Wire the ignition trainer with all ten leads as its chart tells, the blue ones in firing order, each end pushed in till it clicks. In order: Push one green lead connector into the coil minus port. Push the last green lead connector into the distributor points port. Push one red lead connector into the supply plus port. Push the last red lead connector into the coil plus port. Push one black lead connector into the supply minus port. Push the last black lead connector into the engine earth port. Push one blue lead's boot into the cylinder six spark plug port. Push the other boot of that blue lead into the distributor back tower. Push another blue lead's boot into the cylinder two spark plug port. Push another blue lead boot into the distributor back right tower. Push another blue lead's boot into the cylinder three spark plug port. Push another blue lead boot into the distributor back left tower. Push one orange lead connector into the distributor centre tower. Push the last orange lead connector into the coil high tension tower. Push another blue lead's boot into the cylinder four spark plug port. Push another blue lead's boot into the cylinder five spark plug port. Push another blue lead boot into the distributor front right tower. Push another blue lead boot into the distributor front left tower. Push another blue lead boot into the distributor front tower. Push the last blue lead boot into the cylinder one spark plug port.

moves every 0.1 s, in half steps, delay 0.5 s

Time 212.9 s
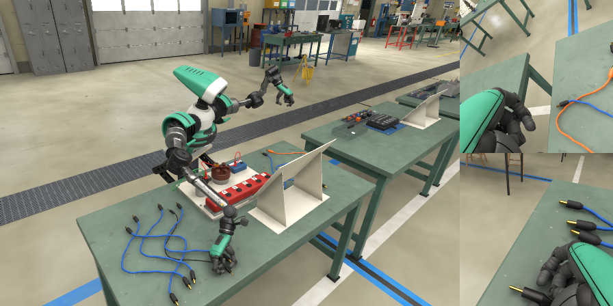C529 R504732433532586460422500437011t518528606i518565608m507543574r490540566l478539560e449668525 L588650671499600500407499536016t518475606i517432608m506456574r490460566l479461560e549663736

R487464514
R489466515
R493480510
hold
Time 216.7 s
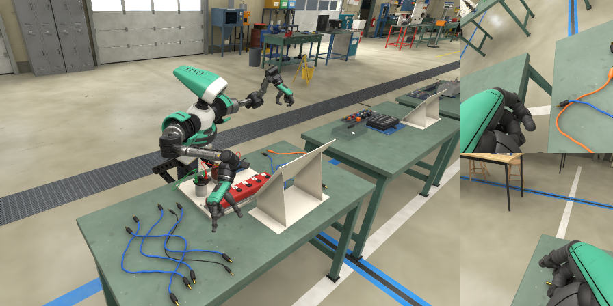C529 R501673436533586460422500437070t515488623i515603625m507543574r490540566l479539560e441649526 L588650671499600500407499536016t518475606i517432608m506456574r490460566l479461560e549663736

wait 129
R499522502499500502500t500509501i500496501 L504506515496494503500e487498518
R498548504t500514501i500491501 L511514532493488506500e471494537
R495578506t500516501i500488501 L522524557492482507500e455494554
R494594508t500514500i500493499 L529530574494478504500e438494566
R494606508t500514500 L531536583498478499500
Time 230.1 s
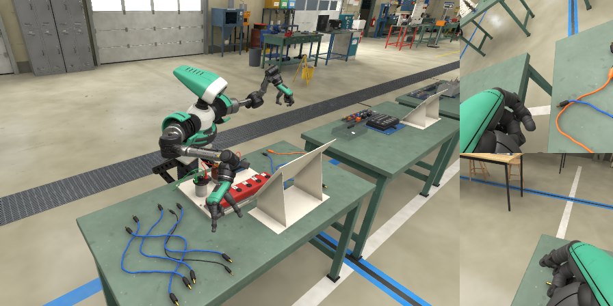C529 R501673436533586460422500437071t515488623i515604624m507543574r490540566l479539560e441649526 L588650671499600500407499536016t518475606i517432608m506456574r490460566l479461560e549663736

R497606505503500499500t500514500i500495499 L530536583504480497500
R496608503t500513500i500489500 L526534572506484496500
R497606501t500510500i500488500e505522498 L523528559507488494500
R499594502t500508500i500489500 L516518541507494494500
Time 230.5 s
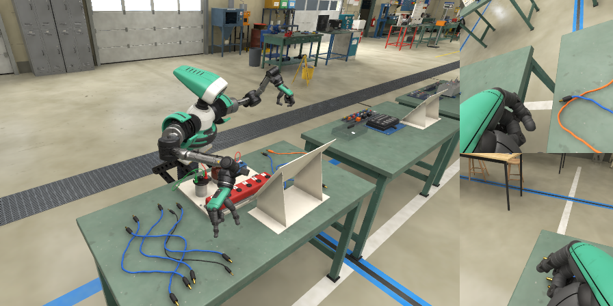C529 R501686436531586459422499437050t516503624i515591627m507543574r490540566l479539560e437654525 L591654679495600496404497526016t518475606i517432608m506456574r490460566l479461560e540662746

R499578502501500498500t500507500i500488500 L510510527
R499558502t500501500i500488500 L503506512503498499500
R499538502t500502500i500494500
R499518502t500499500
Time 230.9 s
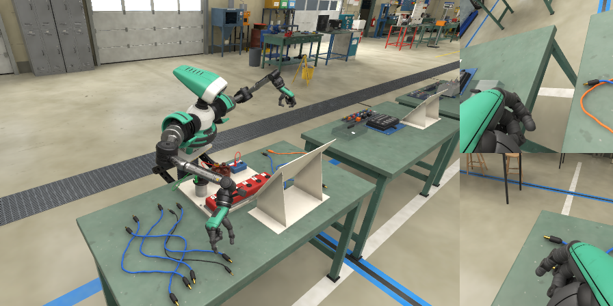C529 R500709437532586460422499437029t515519624i515583626m507543574r490540566l479539560e437660524 L597662696498600497401498513016t518475606i517432608m506456574r490460566l479461560e527659756

Rt500507498i500493498r500500499l500500499
Rt500501500i500497500r500501500l500501500
Rt500504499i500495499l500500499
Rt501512497i502488496m500500498r500501498l500500498
